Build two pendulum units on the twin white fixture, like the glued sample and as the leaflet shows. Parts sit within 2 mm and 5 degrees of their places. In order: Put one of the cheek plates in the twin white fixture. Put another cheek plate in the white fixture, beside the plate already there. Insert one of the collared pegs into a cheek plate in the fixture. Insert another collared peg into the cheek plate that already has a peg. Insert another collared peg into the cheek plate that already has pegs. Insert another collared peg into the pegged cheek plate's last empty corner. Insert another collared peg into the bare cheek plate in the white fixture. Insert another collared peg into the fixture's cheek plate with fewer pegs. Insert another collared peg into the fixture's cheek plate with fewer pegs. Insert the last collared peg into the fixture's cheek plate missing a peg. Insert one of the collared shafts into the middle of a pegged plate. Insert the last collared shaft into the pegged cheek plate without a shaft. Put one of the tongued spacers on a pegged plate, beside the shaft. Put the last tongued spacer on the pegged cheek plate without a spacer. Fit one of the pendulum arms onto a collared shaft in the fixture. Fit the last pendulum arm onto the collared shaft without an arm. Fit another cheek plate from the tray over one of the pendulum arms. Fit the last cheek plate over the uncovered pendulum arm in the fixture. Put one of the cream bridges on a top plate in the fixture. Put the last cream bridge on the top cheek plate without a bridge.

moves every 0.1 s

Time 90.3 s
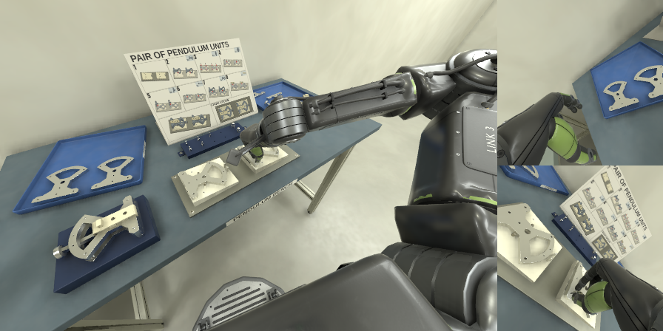C548 R506585336517597516442496581000t515538624i516556625m506544568r490541561l478541555e588526317 L355555281500600500557500418080t515501624i524405625m507406625r490460566l478461560e371546195

R501501499
R501502500
R501502500
R501502500
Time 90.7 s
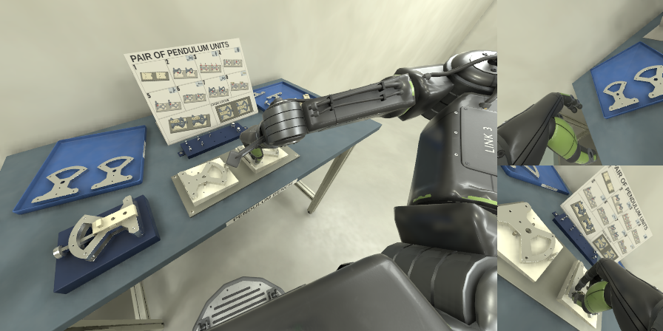C548 R506586336517597516442496581000t515538624i516556625m506544568r490541561l478541555e588527317 L355555281500600500557500418080t515501624i524405625m507406625r490460566l478461560e371546195

R502502500
hold
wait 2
Rt500502499i500498499
Rt499500500i500499500
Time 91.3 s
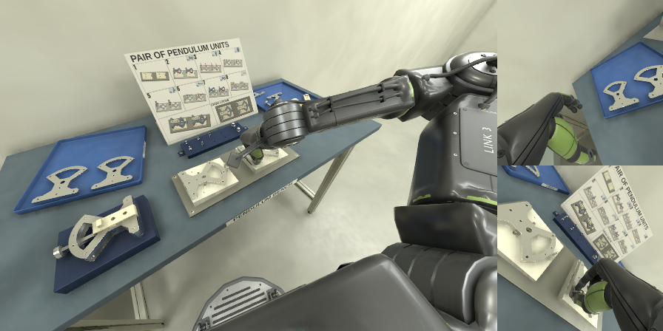C548 R506587336517597516442496581000t515538624i516556625m506544568r490541561l478541555e588527317 L355555281500600500557500418080t515501624i524405625m507406625r490460566l478461560e371546195

Rt500498500i500502500
Rt500496500i499504500
Rt500493500i499507500m500500502r500500501l500500501
Rm500499503r500500502l500500502
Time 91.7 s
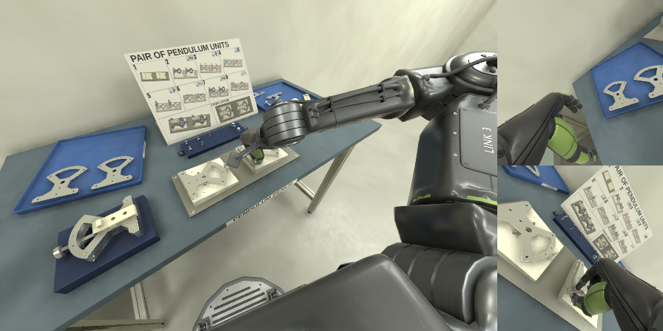C548 R506587336517597516442496581004t515533624i516560625m506544569r490541562l478541556e588527317 L355555281500600500557500418080t515501624i524405625m507406625r490460566l478461560e371546195

Rm500499503r500499503
Rt500499500m500500502r500500502
Rm500500502r500500502l500500501
Rm500500502
hold
Rr500500501l501499502
hold
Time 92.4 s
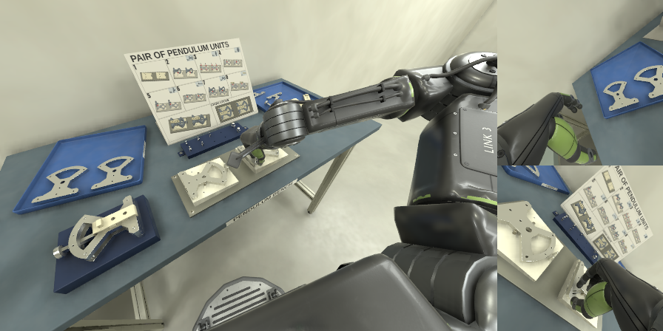C548 R506587336517597516442496581009t515530625i515564625m507543574r490540566l479540559e588527317 L355555281500600500557500418080t515501624i524405625m507406625r490460566l478461560e371546195

R500496499l500499501
R499490498
R496484500
R490480503500500499500
